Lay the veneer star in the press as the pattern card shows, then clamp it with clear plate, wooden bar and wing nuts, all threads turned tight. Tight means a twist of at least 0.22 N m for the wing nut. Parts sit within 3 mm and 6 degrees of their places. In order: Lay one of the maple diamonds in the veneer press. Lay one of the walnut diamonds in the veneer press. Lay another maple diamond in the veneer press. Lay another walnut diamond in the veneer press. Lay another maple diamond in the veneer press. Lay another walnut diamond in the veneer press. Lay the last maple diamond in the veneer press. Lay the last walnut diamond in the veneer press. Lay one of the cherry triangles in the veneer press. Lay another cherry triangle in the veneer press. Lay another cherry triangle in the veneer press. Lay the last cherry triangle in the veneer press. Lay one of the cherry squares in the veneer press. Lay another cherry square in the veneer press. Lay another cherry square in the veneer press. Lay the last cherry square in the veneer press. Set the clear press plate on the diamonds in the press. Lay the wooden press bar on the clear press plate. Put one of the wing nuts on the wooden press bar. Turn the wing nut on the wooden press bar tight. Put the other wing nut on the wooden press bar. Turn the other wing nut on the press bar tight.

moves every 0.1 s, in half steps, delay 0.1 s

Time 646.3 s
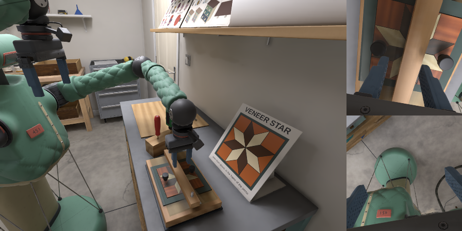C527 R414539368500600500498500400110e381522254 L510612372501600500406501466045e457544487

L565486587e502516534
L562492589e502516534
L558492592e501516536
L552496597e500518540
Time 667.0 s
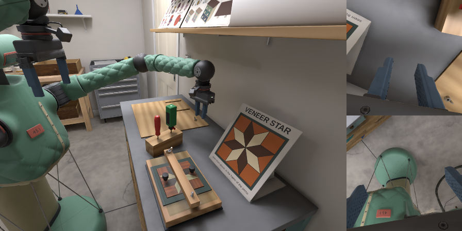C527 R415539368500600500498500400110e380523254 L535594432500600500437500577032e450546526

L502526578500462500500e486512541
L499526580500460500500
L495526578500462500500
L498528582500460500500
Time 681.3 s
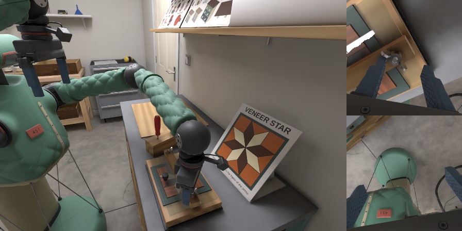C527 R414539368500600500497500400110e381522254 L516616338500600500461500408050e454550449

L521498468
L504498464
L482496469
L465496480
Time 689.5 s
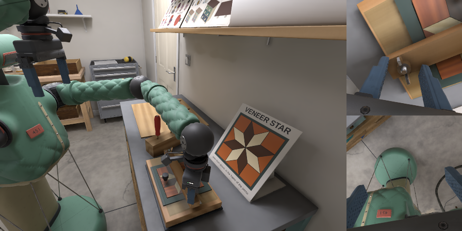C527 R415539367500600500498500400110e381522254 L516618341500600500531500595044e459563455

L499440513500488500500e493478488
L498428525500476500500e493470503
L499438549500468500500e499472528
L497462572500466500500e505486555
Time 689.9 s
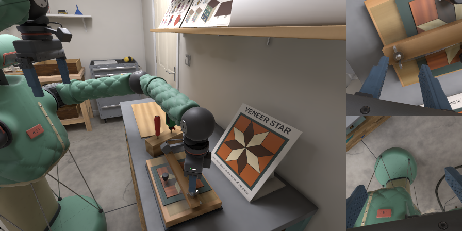C527 R414539367500600500498500400110e381522254 L516607344500600500519500598044e458557457

L491478584500464500500e507492571
L483486589500462500500e506494580
L473490587500462500500e503492580
L464490582500464500500e500494578
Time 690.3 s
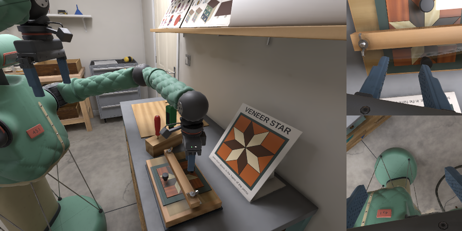C527 R415539368500600500497500400110e381522254 L514603362500600500493500600044e459553474

L459490583500464500500e497492579
L457490582499464502500
L455492578499464502500
L453498577501462503500
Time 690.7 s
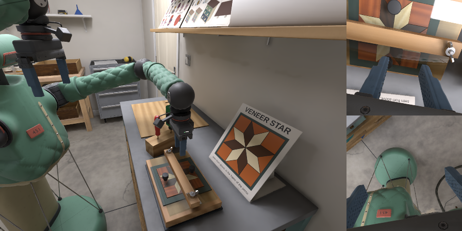C527 R414539368500600500498500400110e380522254 L506602379501600499467501594044e458549494

L456514572502464501500e489500565
L461534565502464501500e490508560
L470556547499464502500e497524541
L482568529499466502500e505536522
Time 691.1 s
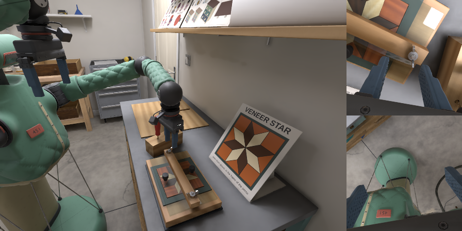C527 R414539368500600500498500400110e380522254 L498607393501600500443500582044e455548510

L491562513500472500500e508534505
L497542505500482500500e509526494
L497518501
L496504502
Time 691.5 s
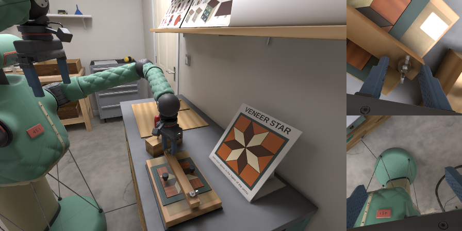C527 R415539367500600500498500400110e380522254 L497619395500600500429500571044e455552514

hold
L498498503
hold
hold
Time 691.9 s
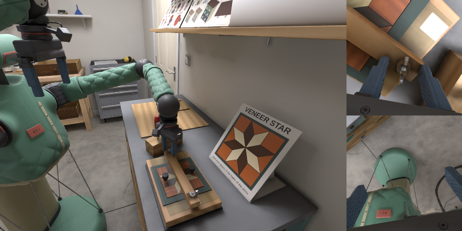C527 R414539368500600500498500400110e380522254 L496619395500600500429500571044e455553515

hold
L497498501
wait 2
L499496502
hold
L499496502500500500460
L499498502500500500460
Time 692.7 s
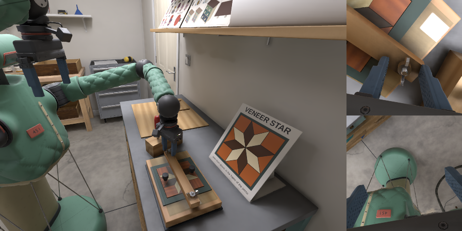C527 R415539368500600500498500400110e380522254 L497619395500600500429500571044e455553514

L499498502500500500460
hold
L496496502500500500479
hold
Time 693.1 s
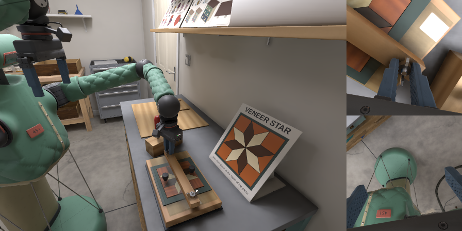C527 R414539368500600500498500400110e380522254 L497620395500600500429500571017e455553514

L499496502500522500500
L499496502500560500500e506520494
L499496502500588500500
L499496502498596499500e507522493
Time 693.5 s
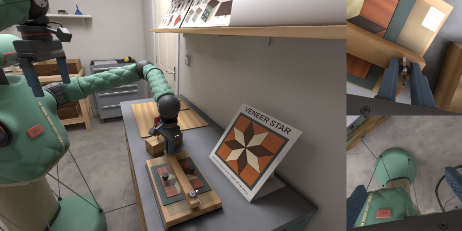C527 R414539368500600500498500400110e380522254 L497620395500600500452500587017e456554514

L499496502498578499500
L497496501500540500500
L497496501500514500500
hold
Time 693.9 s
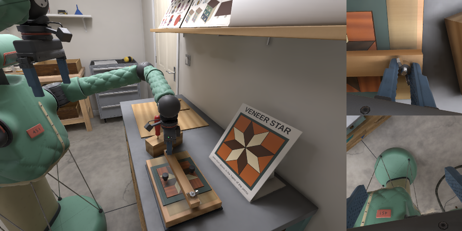C527 R415539368500600500498500400110e380522254 L497620395500600500491500600017e456557515

hold
L497496501500504500533
hold
hold
hold
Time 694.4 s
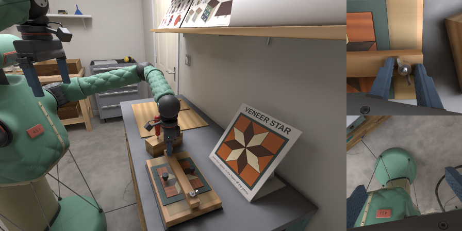C527 R415539368500600500498500400110e380522254 L497619395500600500492500600040e456557514

hold
hold
L499490502
L499476502
L496454502
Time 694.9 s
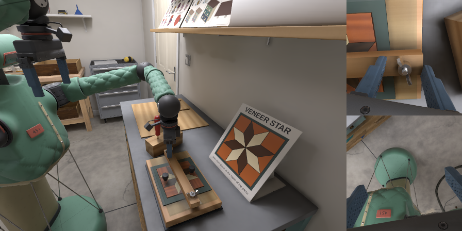C527 R415539368500600500498500400110e380522254 L497619395500600500493500600050e456557514

L493430503
L478416500e493464493
L453418496e491460496
L432430492e489462498
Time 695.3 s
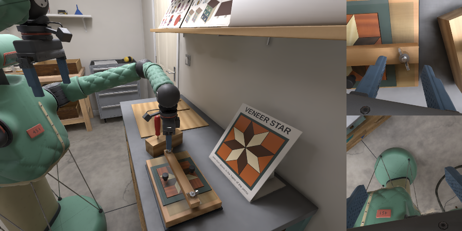C527 R415539368500600500498500400110e380522254 L495607395500600500493500600050e455551515

L422452493
L429468492
L448478495500500500500
L471488498
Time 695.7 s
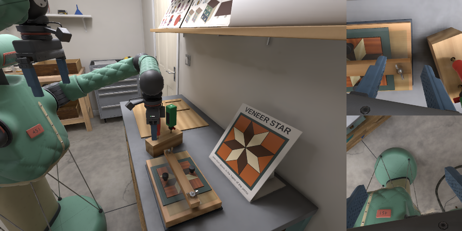C527 R414539368500600500498500400110e380522254 L480596393500600500493500600050e452544516

L485494502
hold
hold
L497496501
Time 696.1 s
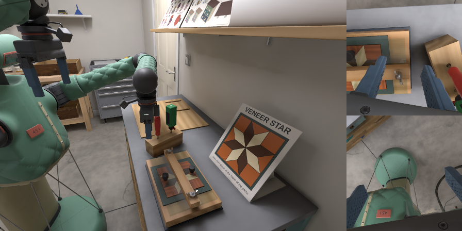C527 R415539368500600500498500400110e380522254 L477595392500600500493500600050e452543516

hold
hold
hold
L496496502
hold
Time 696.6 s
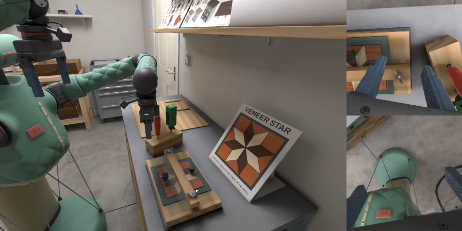C527 R415539368500600500498500400110e380522254 L477594392500600500493500600050e452543516

hold
hold
hold
hold
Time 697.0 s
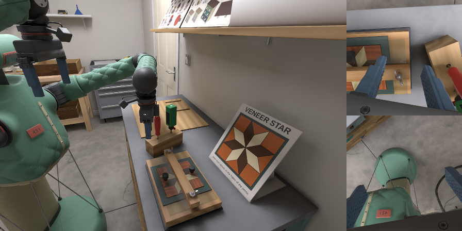C527 R415539368500600500498500400110e380522254 L477594392500600500493500600050e452543516

done
